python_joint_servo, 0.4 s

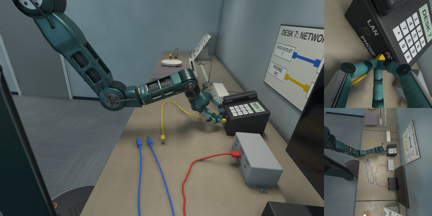R joints 32 25 86 29 -80 58, 597 -287 55, 56 -51 -65, -34 -86 38, 0, tips 0 -10 152, 4 2 151, -9 5 153. Torso joints 612. Base. Camera -3 -665 434, 55 70 -46, 80 -60 3
arm.servo_j([0.563, 0.431, 1.499, 0.510, -1.396, 1.007])
arm.gripper.move(0.000)
arm.move_thumb(0.000, -0.010, 0.152)
arm.move_index(0.004, 0.002, 0.151)
arm.move_middle(-0.009, 0.005, 0.153)
torso.move(0.612)
base.move(0.000, 0.000, 0.000)

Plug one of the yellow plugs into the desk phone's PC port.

arm.servo_j([0.556, 0.399, 1.538, 0.505, -1.391, 1.012])
arm.move_thumb(0.000, -0.005, 0.150)
arm.move_index(-0.001, -0.001, 0.149)
arm.move_middle(0.000, 0.000, 0.148)
base.move(0.000, 0.000, -0.002)
